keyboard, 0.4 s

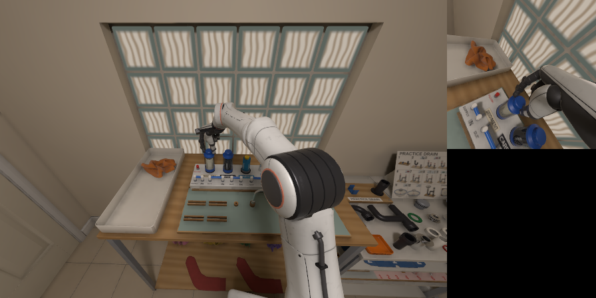R -79 500 682, -1 100 1, -48 -2 88, 3, tips 0 50 176, 41 85 178, 9 63 98, -14 59 88, -31 57 80. Base. Camera 697, 0 58 81, 100 0 0

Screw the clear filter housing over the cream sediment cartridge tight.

> x3 thumb 8 -4 -1 index -7 5 -1
